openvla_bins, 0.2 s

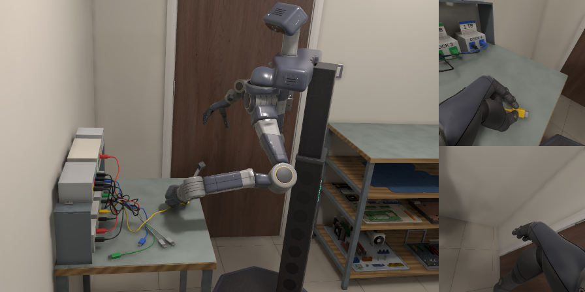R -18 -112 2238, -8 93 36, -95 -18 26, 96, tips 15 -12 123, 21 106 124, 4 106 125, -13 107 122, -28 104 102. L -139 209 1699, 21 51 83, 91 22 -36, 0, tips 13 -37 123, 20 -51 124, 7 -45 63, -10 -42 57, -22 -42 51. Base. Camera 834, 8 -93 -36

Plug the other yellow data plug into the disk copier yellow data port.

128 128 129 128 128 128 255 128 128 128 128 128 128 128 128 128 128 128 128 128 128 128 128 126 128 128 128 128 0 126 136 132 127 119 132 128 129 128 128 126 127 128 128 128 128 128 128
